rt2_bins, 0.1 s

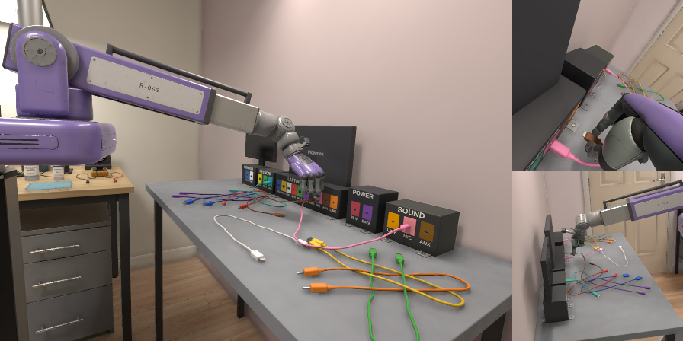R 704 -78 62, 18 5 -98, 21 -98 -1, 0, tips 15 37 122, 16 60 122, 7 33 74, -8 29 67, -17 31 59. Base. Camera 262 -756 248, 35 93 -14, 94 -34 5

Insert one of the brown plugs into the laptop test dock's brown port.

0 133 129 127 125 125 130 254 128 128 128 128 128 128 128 128 128 128 128 128 128 128 128 128 128 128
